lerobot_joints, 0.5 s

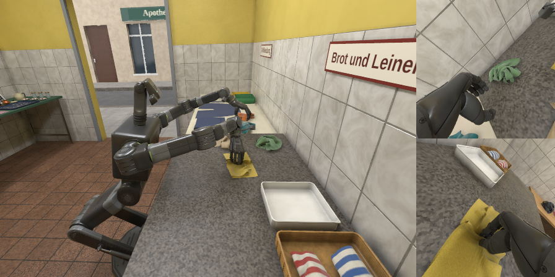R joints 111 -11 -105 51 -92 115 -37, 567 7 16, 0 0 -100, 4 -100 0, 1, tips 15 36 125, 22 51 126, 5 53 126, -12 47 122, -28 49 109. L joints 108 59 -76 77 90 -64 -1, 646 365 142, 16 -6 -98, -93 33 -17, 46, tips 15 -16 124, 21 -77 125, 4 -77 125, -12 -78 122, -28 -79 109. Torso joints 171. Base. Camera 381 -968 604, 1 91 -41, 100 -3 -3
{"right_j1.pos": 111.3, "right_j2.pos": -11.0, "right_j3.pos": -104.6, "right_j4.pos": 50.5, "right_j5.pos": -92.3, "right_j6.pos": 114.7, "right_j7.pos": -36.6, "right_grip.pos": 1, "right_thumb_x.pos": 14.9, "right_thumb_y.pos": 36.2, "right_thumb_z.pos": 125.2, "right_index_x.pos": 21.5, "right_index_y.pos": 51.0, "right_index_z.pos": 125.9, "right_middle_x.pos": 4.6, "right_middle_y.pos": 52.6, "right_middle_z.pos": 125.6, "right_ring_x.pos": -12.1, "right_ring_y.pos": 47.3, "right_ring_z.pos": 122.1, "right_little_x.pos": -28.0, "right_little_y.pos": 49.3, "right_little_z.pos": 109.2, "left_j1.pos": 108.1, "left_j2.pos": 58.7, "left_j3.pos": -76.0, "left_j4.pos": 76.8, "left_j5.pos": 90.1, "left_j6.pos": -63.9, "left_j7.pos": -1.2, "left_grip.pos": 48, "left_thumb_x.pos": 15.2, "left_thumb_y.pos": -16.2, "left_thumb_z.pos": 124.2, "left_index_x.pos": 21.2, "left_index_y.pos": -77.1, "left_index_z.pos": 125.3, "left_middle_x.pos": 4.2, "left_middle_y.pos": -77.2, "left_middle_z.pos": 125.4, "left_ring_x.pos": -12.5, "left_ring_y.pos": -77.7, "left_ring_z.pos": 121.8, "left_little_x.pos": -27.9, "left_little_y.pos": -79.4, "left_little_z.pos": 109.0, "t1.pos": 171.2, "forward.pos": 0.0, "left.pos": 0.0, "turn_left.pos": 0.0}

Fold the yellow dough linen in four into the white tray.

{"right_j1.pos": 113.9, "right_j2.pos": -11.5, "right_j3.pos": -105.4, "right_j4.pos": 49.9, "right_j5.pos": -89.9, "right_j6.pos": 115.3, "right_j7.pos": -37.6, "right_grip.pos": 0, "right_thumb_x.pos": 19.8, "right_thumb_y.pos": 74.9, "right_thumb_z.pos": 105.4, "right_index_x.pos": 18.9, "right_index_y.pos": 30.2, "right_index_z.pos": 115.6, "right_middle_x.pos": 4.8, "right_middle_y.pos": 42.0, "right_middle_z.pos": 119.7, "right_ring_x.pos": -12.0, "right_ring_y.pos": 47.0, "right_ring_z.pos": 122.0, "right_little_x.pos": -27.8, "right_little_y.pos": 49.8, "right_little_z.pos": 109.2, "left_j1.pos": 108.0, "left_j2.pos": 58.9, "left_j3.pos": -76.0, "left_j4.pos": 77.0, "left_j5.pos": 90.1, "left_j6.pos": -63.9, "left_j7.pos": -1.2, "left_grip.pos": 48, "left_thumb_x.pos": 15.3, "left_thumb_y.pos": -16.1, "left_thumb_z.pos": 124.2, "left_index_x.pos": 21.1, "left_index_y.pos": -77.6, "left_index_z.pos": 125.3, "left_middle_x.pos": 4.3, "left_middle_y.pos": -77.7, "left_middle_z.pos": 125.3, "left_ring_x.pos": -12.5, "left_ring_y.pos": -77.7, "left_ring_z.pos": 121.8, "left_little_x.pos": -27.9, "left_little_y.pos": -79.6, "left_little_z.pos": 108.9, "t1.pos": 171.6, "forward.pos": 0.0, "left.pos": -0.1, "turn_left.pos": 0.0}
